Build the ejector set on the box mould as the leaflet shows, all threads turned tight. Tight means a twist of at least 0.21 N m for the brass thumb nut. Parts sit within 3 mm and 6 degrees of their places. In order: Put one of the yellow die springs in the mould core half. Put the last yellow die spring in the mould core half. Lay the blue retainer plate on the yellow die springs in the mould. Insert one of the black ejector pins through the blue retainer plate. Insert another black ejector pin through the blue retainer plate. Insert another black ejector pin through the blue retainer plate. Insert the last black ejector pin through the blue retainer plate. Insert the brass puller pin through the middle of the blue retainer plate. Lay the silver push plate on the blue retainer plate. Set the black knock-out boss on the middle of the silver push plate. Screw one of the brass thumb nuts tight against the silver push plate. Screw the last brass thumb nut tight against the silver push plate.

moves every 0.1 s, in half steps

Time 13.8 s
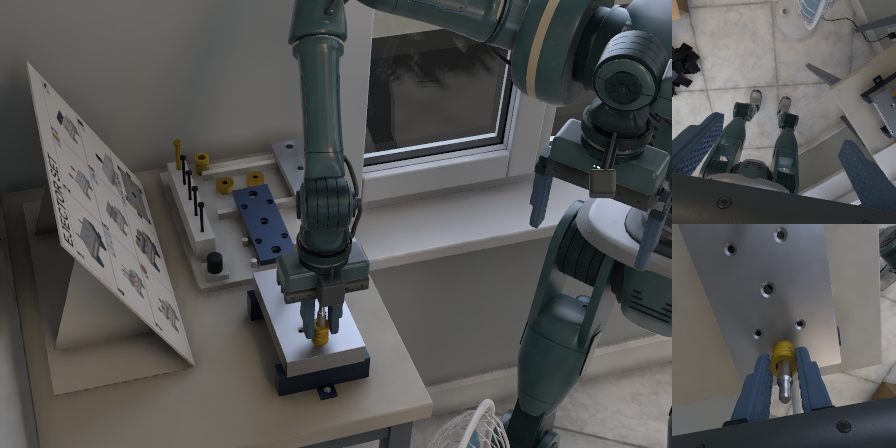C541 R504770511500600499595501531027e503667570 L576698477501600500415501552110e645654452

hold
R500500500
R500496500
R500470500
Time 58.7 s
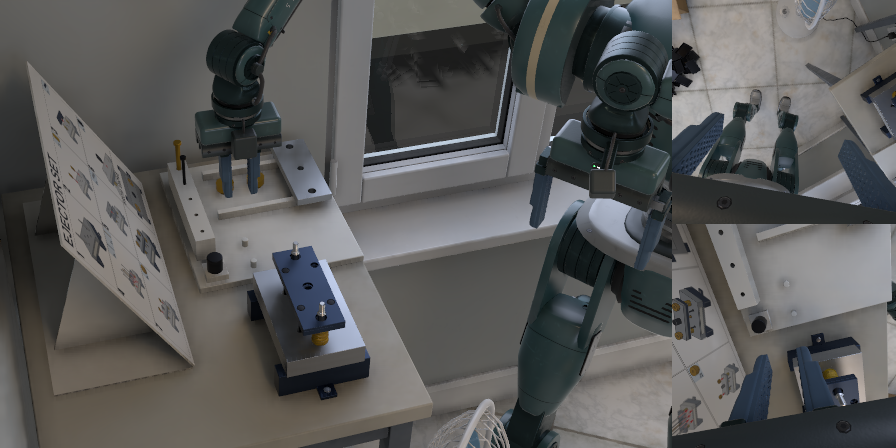C541 R472751563500600499595500530025e517653607 L576698477501600500415501552110e645654452

R439512594
R439512594
R440512592502500502500
R440512592
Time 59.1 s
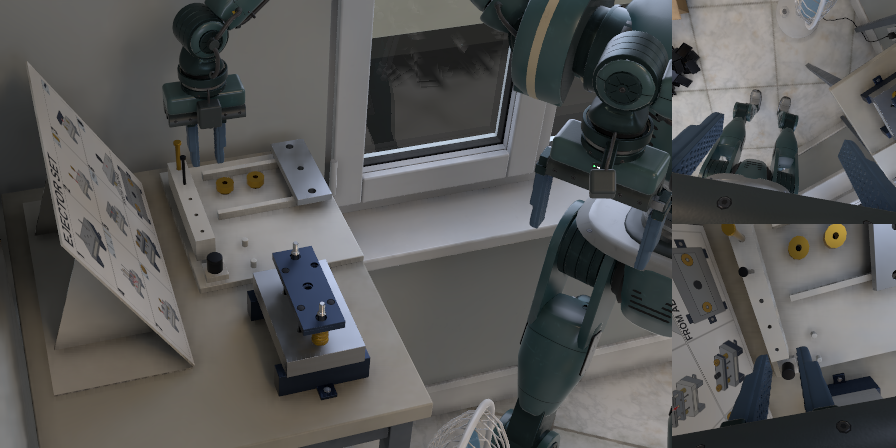C541 R459753584500600499595500530025e517659612 L576698477501600500415501552110e645654452

R444516584
R449522575
R469526545
R488524517
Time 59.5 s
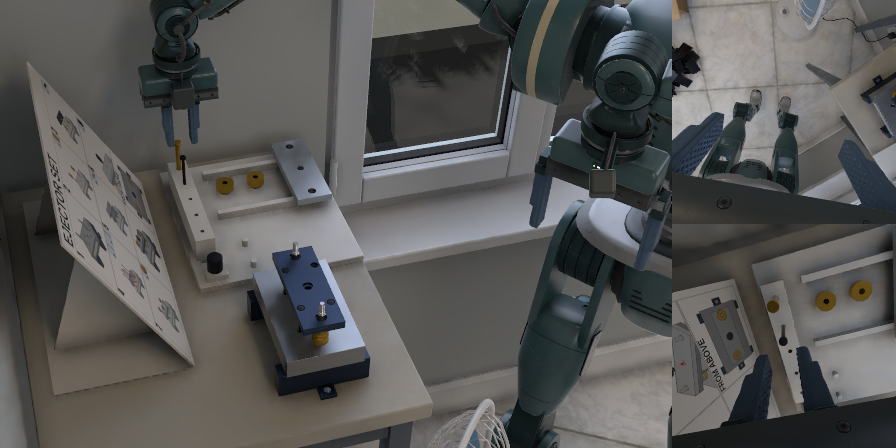C541 R449758599500600499595500530025e514668614 L576698478501600500415501552110e645654452

R498514502
R500504500
hold
hold
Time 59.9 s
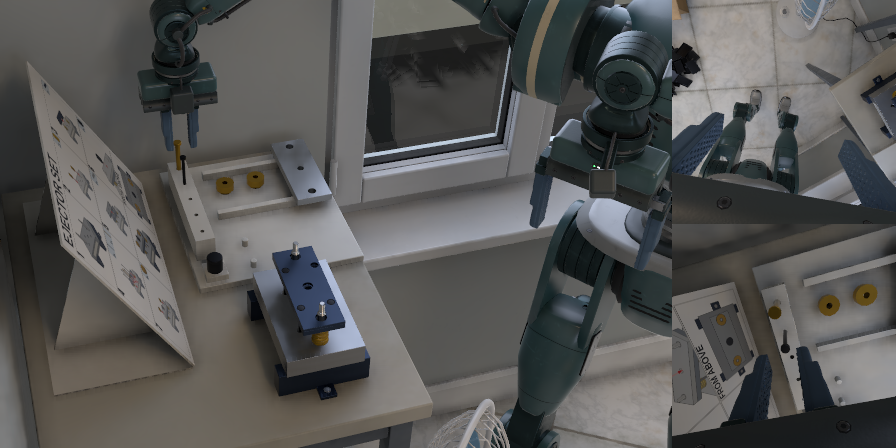C541 R448759599500600500595500530025e514669614 L576698477501600500415501552110e645654452

R502508500
R502518500
R502524500
R500524500
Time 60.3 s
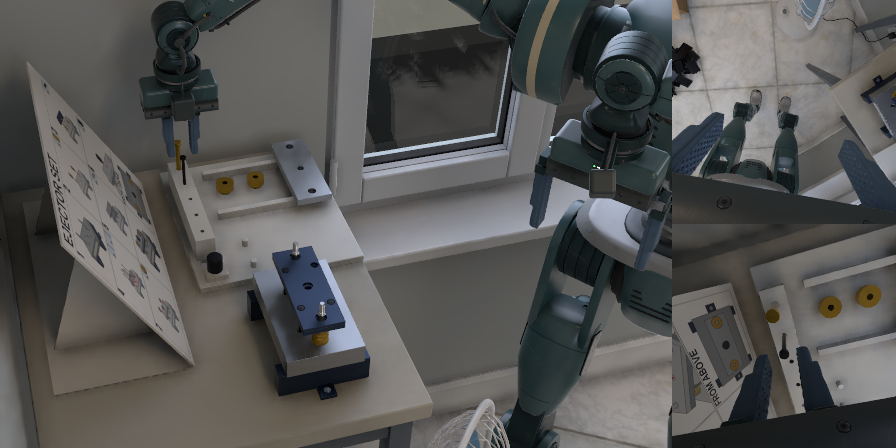C541 R449763600500600500595500530025e513671614 L576698477501600500415501552110e645654452

R500520500
R500514500
R500508500
hold
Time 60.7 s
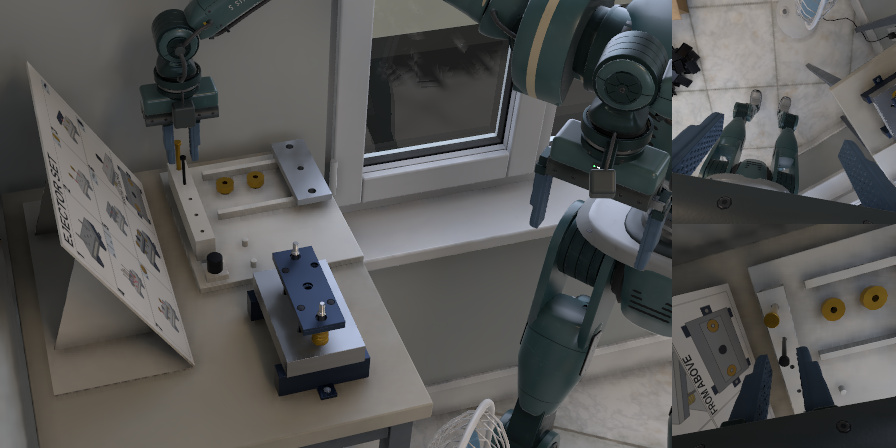C541 R449766600500600500595500530025e512673614 L576698477501600500415501552110e645654452

hold
R500500500500500500475
hold
hold
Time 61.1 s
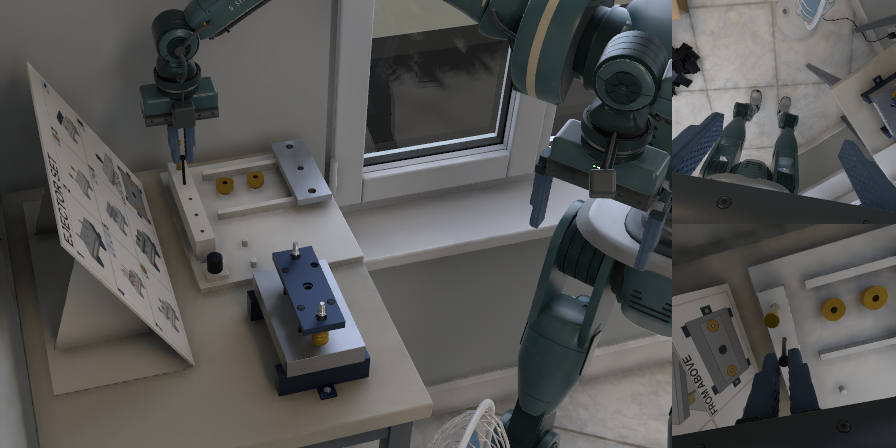C541 R449766600500600500595500530009e512673614 L576698477501600500415501552110e645654452

hold
hold
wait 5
R502472500
R502440500
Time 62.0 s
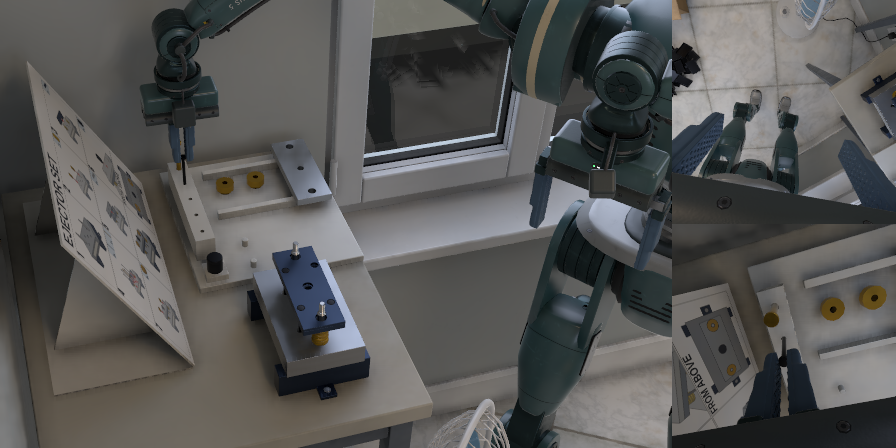C541 R449764600500600500595500530008e513672614 L576698478501600500415501552110e645654452

R502414498
R507404493
R523410472e527432495
R542428448
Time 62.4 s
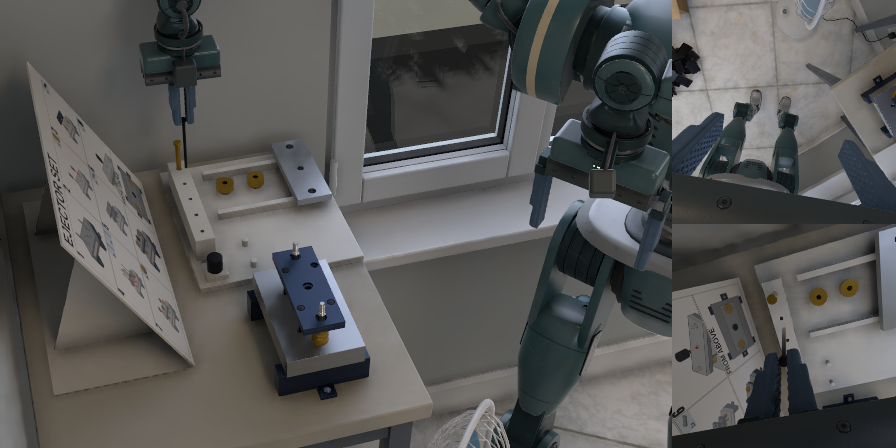C541 R451745597499600500595501530008e518659614 L576698478501600500415501552110e645654452

R558452432
R567472421
R569484417
R570486415
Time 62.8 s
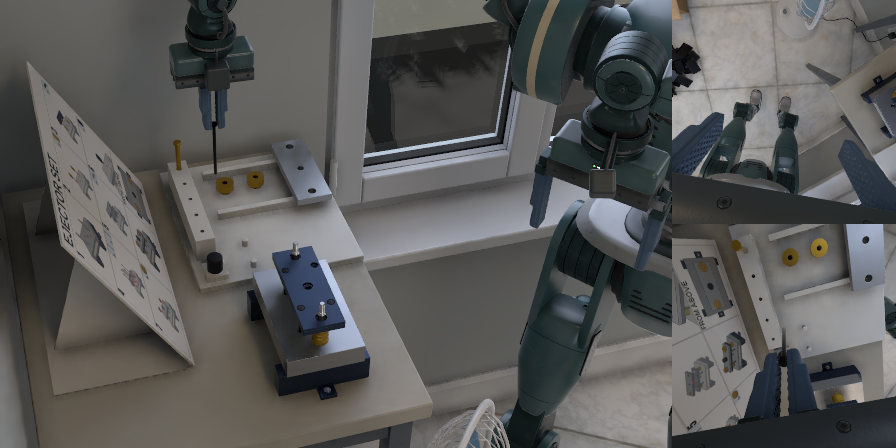C541 R465737581499600500595501530008e524646611 L576698477501600500415501552110e645654452

R570484415
R569484417e515462470
R569484417e514462465
R572484415e507478477
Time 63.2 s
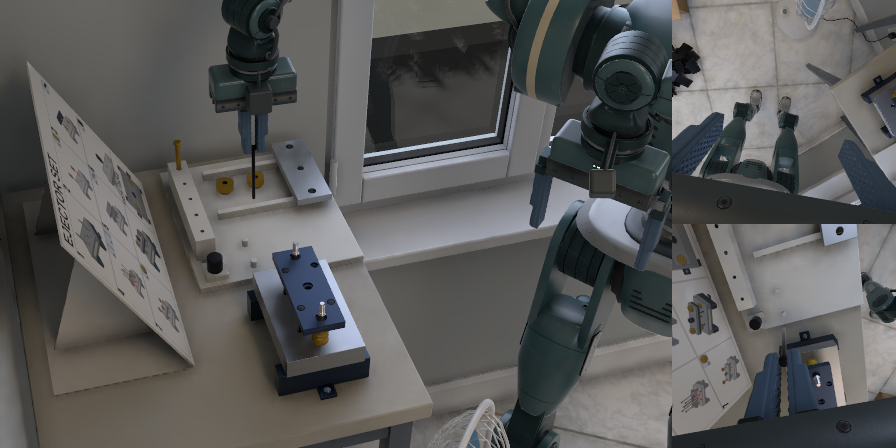C541 R480734562499600500595501530008e528638605 L576698477501600500415501552110e645654452

R572484415e499494488
R569486417500500498500e491504491
R565492423e484506482
R558502432e478512481
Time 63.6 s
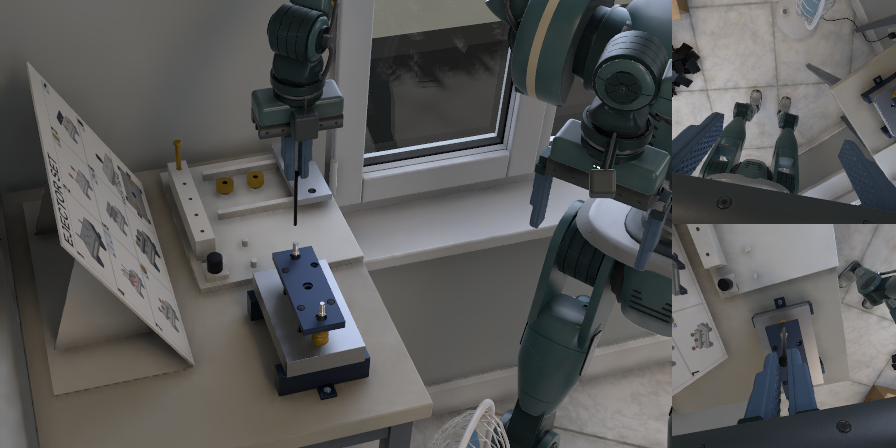C541 R496731545499600501595500530008e526637601 L576698478501600500415501552110e645653452

R535512456e479516488
R514518481
R502514496
hold
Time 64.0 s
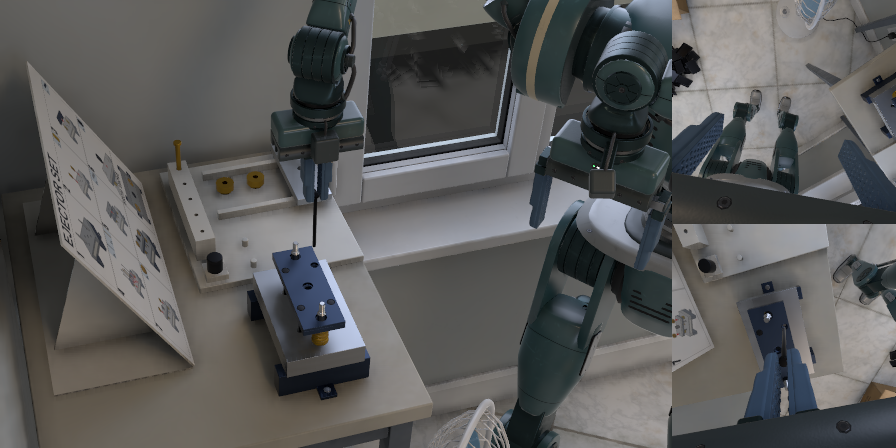C541 R501734539500600500595500530008e523639599 L576698478501600500415501552110e645654452

hold
hold
R500510498498500500500
R500518496
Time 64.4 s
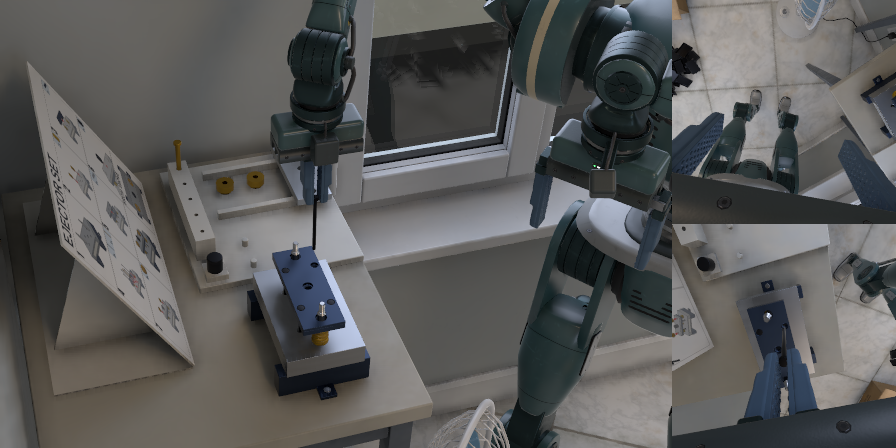C541 R501735538500600499595500530008e523640599 L576698477501600500415501552110e645654452

R502522496498500500500
R500520496498500502500
R500522498498500502500
R500524498
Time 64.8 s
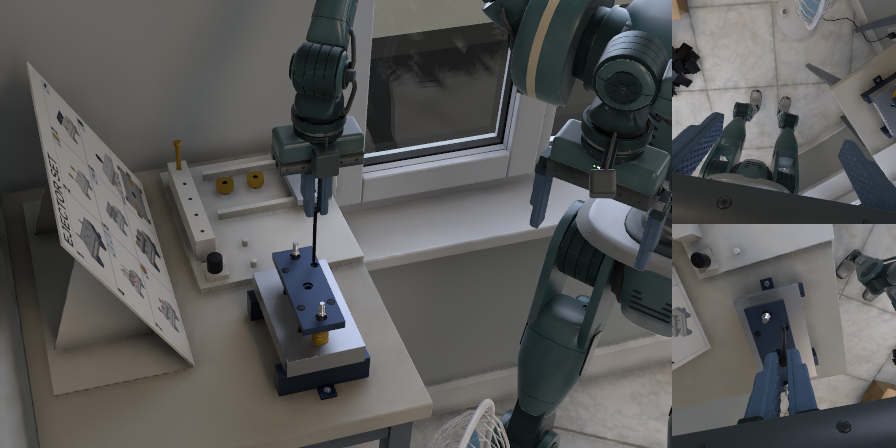C541 R501740538499600498595502530008e521641598 L576698477501600500415501552110e645654452

R502526500
R502526500
R500532500
R500538500
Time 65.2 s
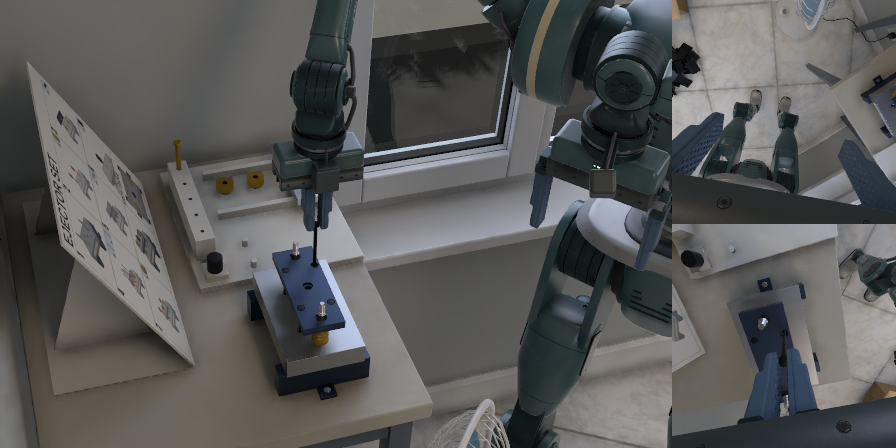C541 R501747538499600498595501530008e518644595 L576698477501600500415501552110e645654452

R500542500
R500546500
R500552500
R500556500e477522469
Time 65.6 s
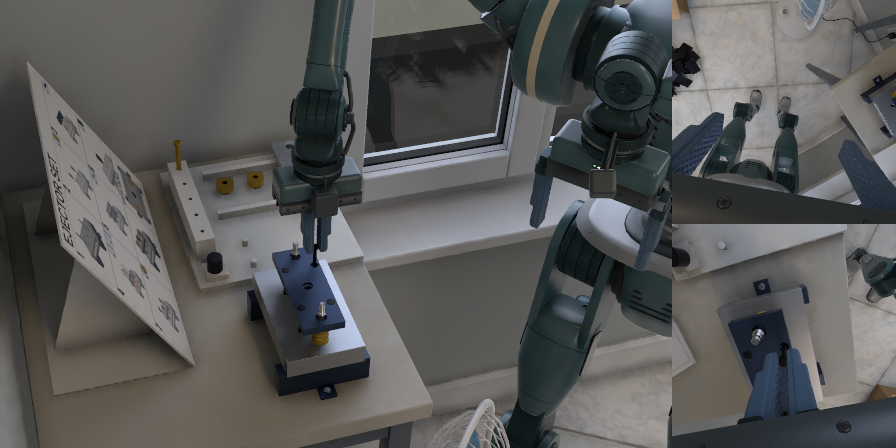C541 R501757537499600497595501530008e514648591 L576698477501600500415501552110e645654452

R500544500
R500530502
R500514502
hold
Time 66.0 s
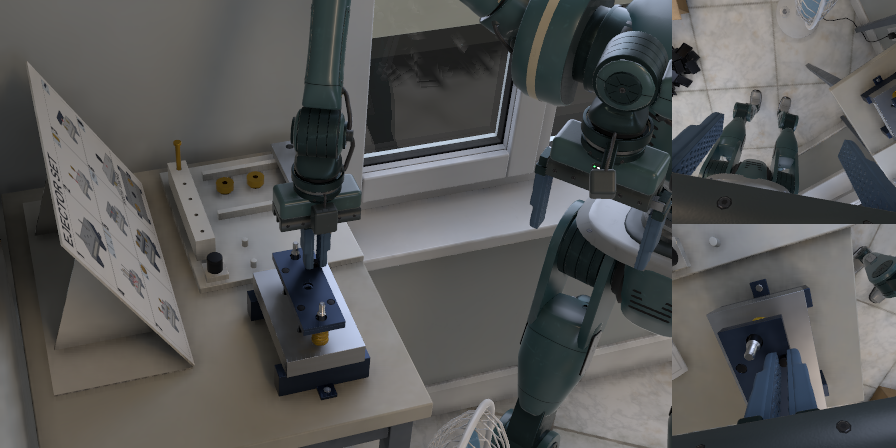C541 R501763537499600497595502530008e511651587 L576698477501600500415501552110e645653452

hold
R500500502502500500514
hold
hold
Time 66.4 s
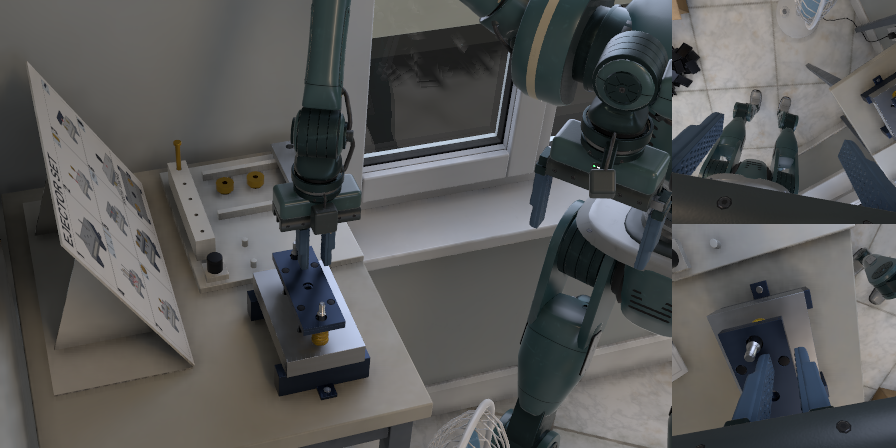C541 R501763538499600498595502530022e511651587 L576698478501600500415501552110e645653452

hold
R500494500
R500468500
R498440504
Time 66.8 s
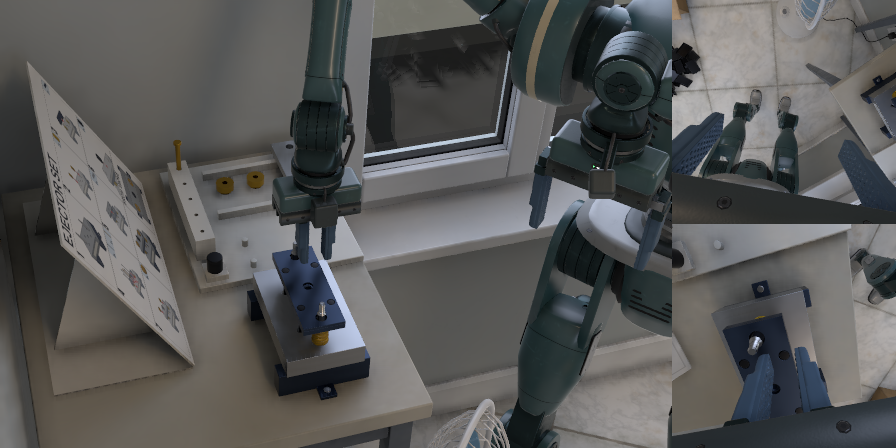C541 R501758538499600498595502530022e512649588 L576698477501600500415501552110e645653452

R484430520
R467438543500500500505
R451468565
R437498580500500498500
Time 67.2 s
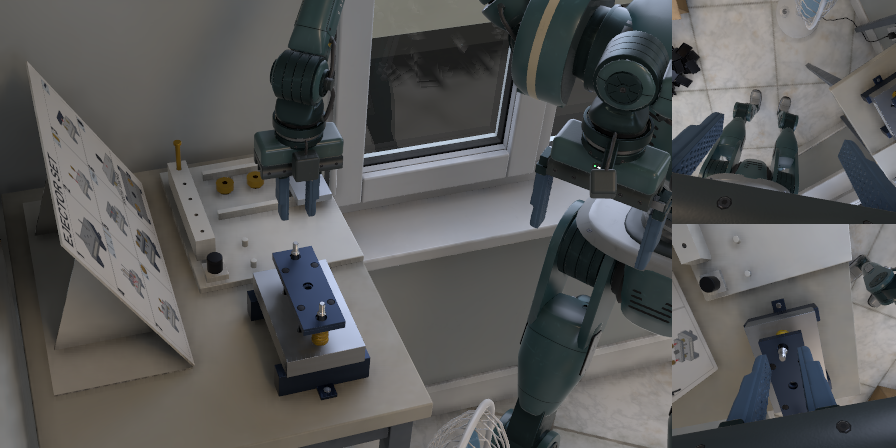C541 R493748549499600498595502530027e519646601 L576698478501600500415501552110e645654452

R432512587
R432512589
R432510589
R432510589
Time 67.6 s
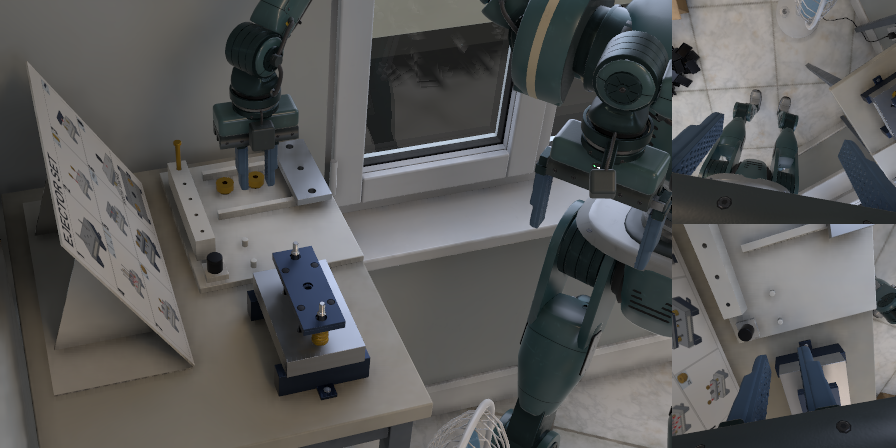C541 R478750568500600498595501530027e521650611 L576698477501600500415501552110e645654452

R432510589
R430510589
R430510589
R430510589502500502500
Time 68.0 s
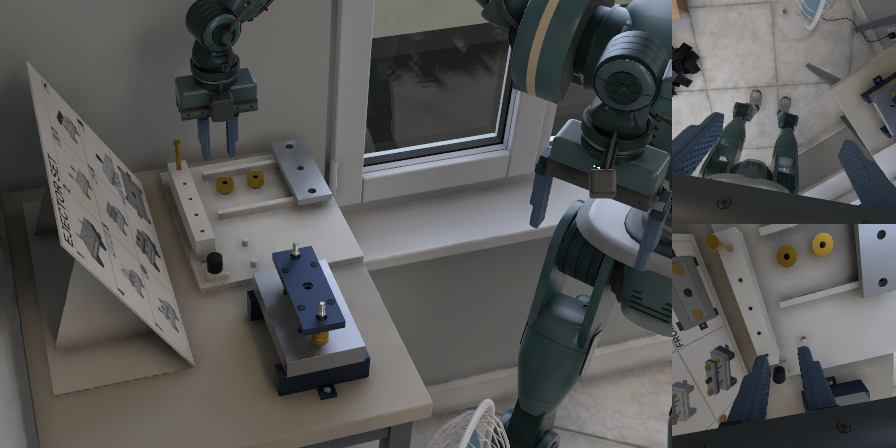C541 R462753587500600498595500530027e520657616 L576698477501600500415501552110e645653452

R432510587
R432510587
R437516582502498500500
R444522570
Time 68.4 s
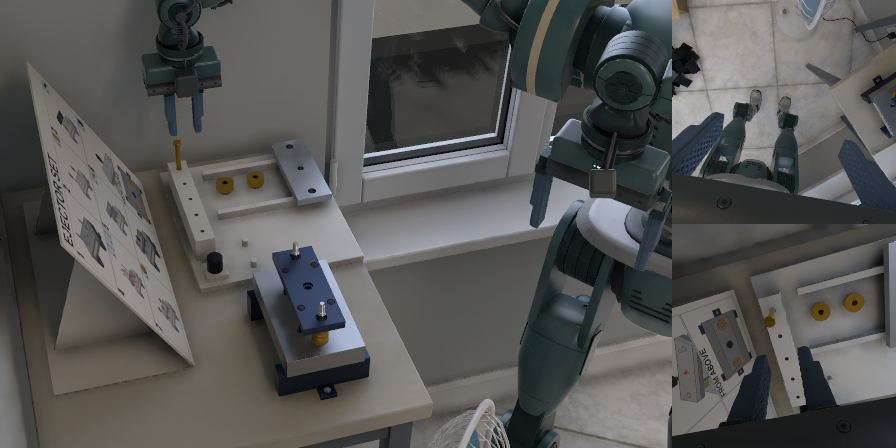C541 R448756605501600498595500530027e516667617 L576698478501600500415501552110e645653452

R465524544
R486522517502500502500
R498514502
hold
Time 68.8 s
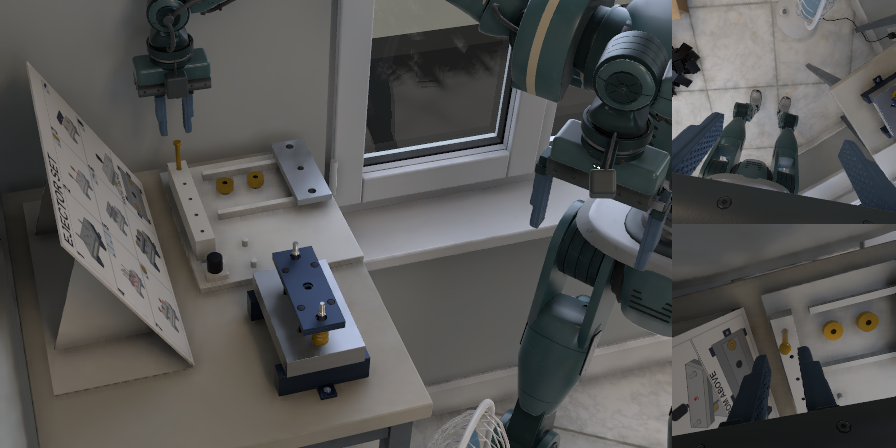C541 R445759609500600499595501530027e514674616 L576698477501600500415501552110e645653452

hold
hold
R500508500
R502518500
R502524500
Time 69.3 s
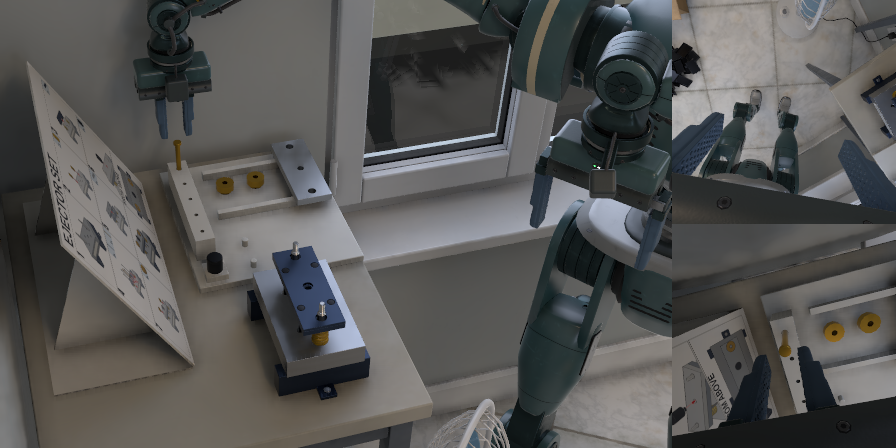C541 R446761609500600499595501530027e514675616 L576698477501600500415501552110e645653452

R500524500
R500520500
R500514500
hold
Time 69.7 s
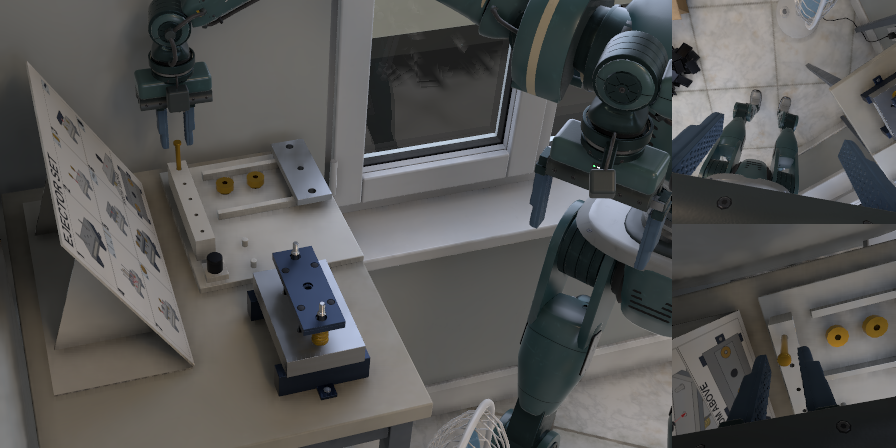C541 R446766609500600499595501530027e513677616 L576698477501600500415501552110e645653452

R500502500
R500500500500500500473
hold
hold
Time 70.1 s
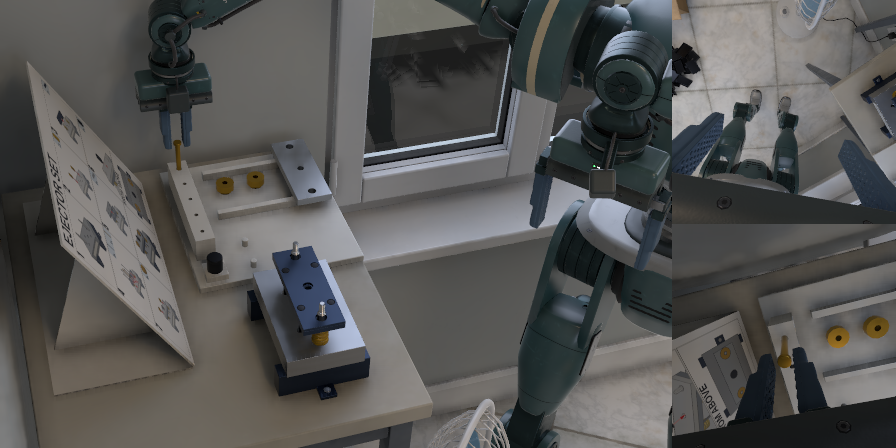C541 R446766609500600499595501530014e513677616 L576698477501600500415501552110e645653452

hold
hold
hold
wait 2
R500472500
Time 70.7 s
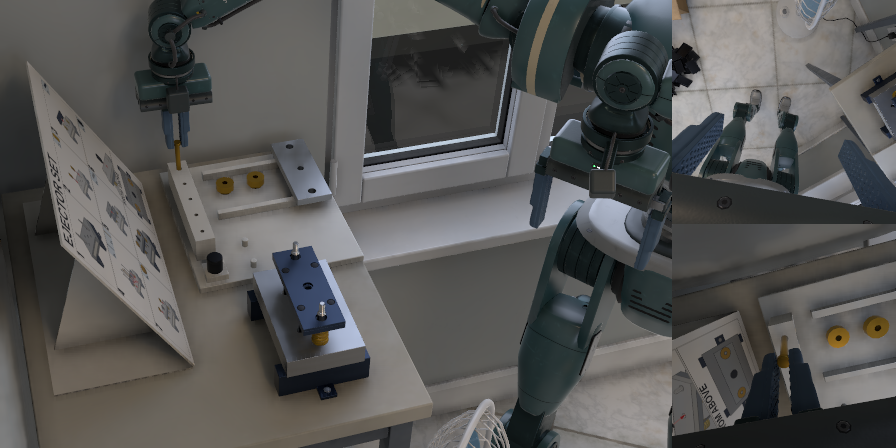C541 R446765609500600499595500531011e513677616 L576698477501600500415501552110e645653452

R500442500
R502418500
R505410494
R517412476
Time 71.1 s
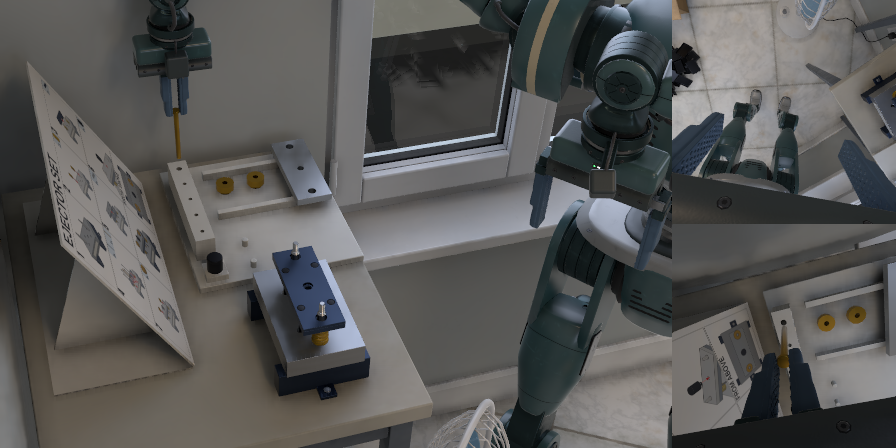C541 R446748608499600499595501530011e516668617 L576698478501600500415501552110e645653452

R531424453
R544448432
R551472419
R556484414e518452486
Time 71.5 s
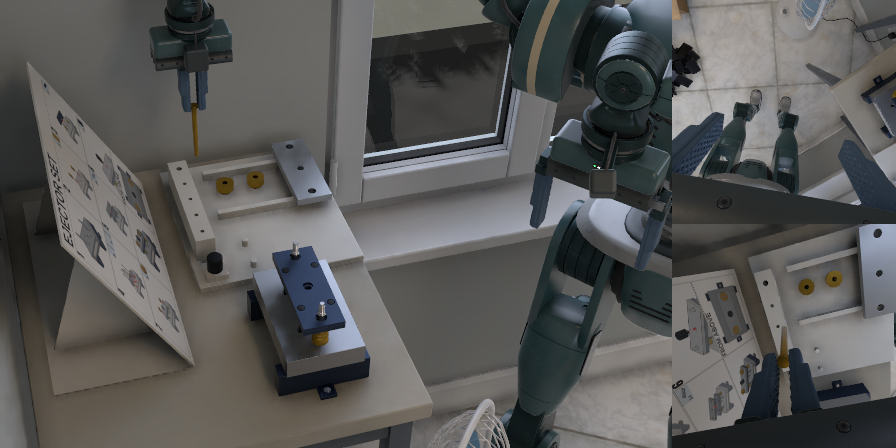C541 R456738593499600500595501531011e522656617 L576698477501600500415501552110e645653452

R558486412
R558486412
R556484412
R556484414500502498500
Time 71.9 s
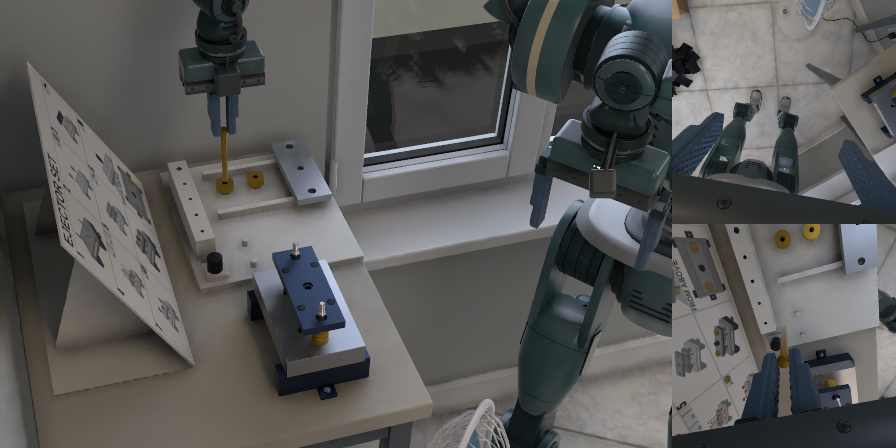C541 R469735574499600500595501531011e525647613 L576698477501600500415501552110e645653452

R556486414
R556486414
R556484414e500476466
R556486414e498476460
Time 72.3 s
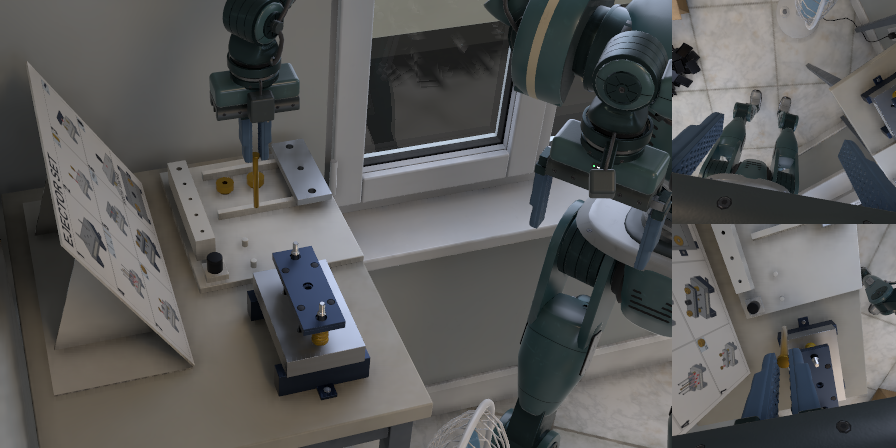C541 R481732555499600500595501530011e525642606 L576698478501600500415501552110e645653452

R556486414e497478457
R554484411e495480453
R554486413e488490458
R551496419e482504464
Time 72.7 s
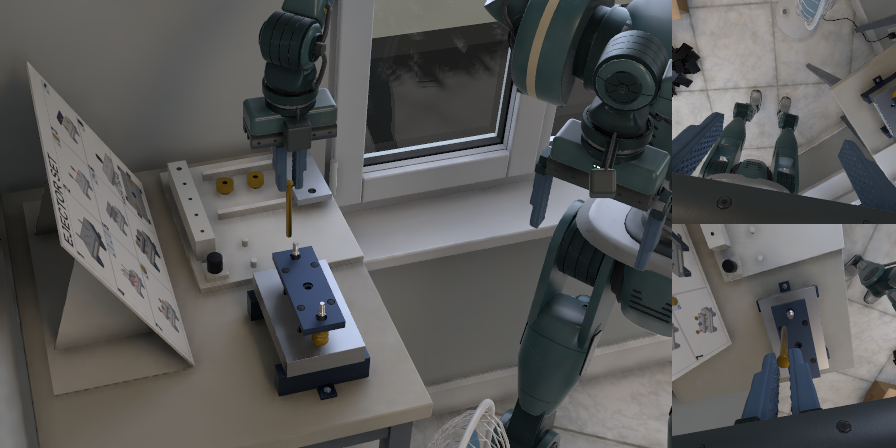C541 R493729536499600500595501530011e524638596 L576698477501600500415501552110e645653452

R544506430e477512467
R527514459e480516480
R510516483e484518496
Re490512503
